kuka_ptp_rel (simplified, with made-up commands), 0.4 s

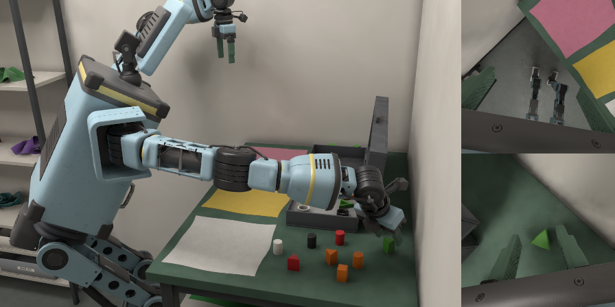R joints 120 55 -103 35 123 -60 -48, 658 -616 46, 47 16 -87, 32 -95 0, 47. L joints 169 27 -111 73 129 -106 44, 518 193 392, 1 0 -100, 0 -100 0, 110. Torso joints 344. Base. Camera -47 -1478 718, 30 88 -37, 94 -34 -5

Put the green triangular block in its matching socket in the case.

R: PTP_REL {A1 -1.62, A2 -0.41, A3 0.74, A4 -0.87, A5 0.50, A6 0.68, A7 -0.90}
